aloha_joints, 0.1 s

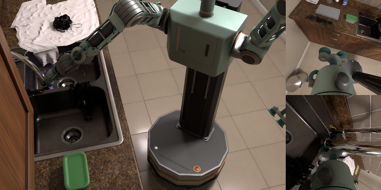R joints 129 -10 -30 97 11 -12 146, 610 -512 329, 28 -68 -68, 26 -62 74, 40. L joints 164 11 -55 96 -77 -35 146, 490 437 559, 55 -46 -70, -66 -75 -4, 40. Torso joints 722. Camera 1261 420 1386, -57 -35 -74, -53 85 0
[2.859, 0.199, -0.966, 1.674, -1.336, -0.616, 2.548, 1.00, 2.251, -0.169, -0.531, 1.685, 0.200, -0.216, 2.540, 1.00, 0.722]

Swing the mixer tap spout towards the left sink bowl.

[2.859, 0.199, -0.968, 1.677, -1.335, -0.615, 2.545, 1.00, 2.248, -0.162, -0.520, 1.669, 0.216, -0.226, 2.538, 1.00, 0.723]
